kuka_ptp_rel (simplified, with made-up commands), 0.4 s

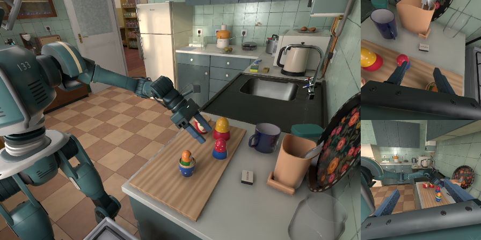R joints 34 25 4 138 -81 76 -21, 328 -82 383, 18 98 -7, 95 -16 26, 110. L joints 45 47 -37 103 -147 78 44, 600 313 142, 70 11 -71, 16 -99 1, 64. Torso joints 441. Camera 821 -163 514, -47 71 -52, 85 53 -4

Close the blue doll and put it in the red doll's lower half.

L: PTP_REL {A1 -0.58, A2 1.11, A3 1.10, A4 -8.78, A5 0.26, A6 -5.66, A7 -2.47}
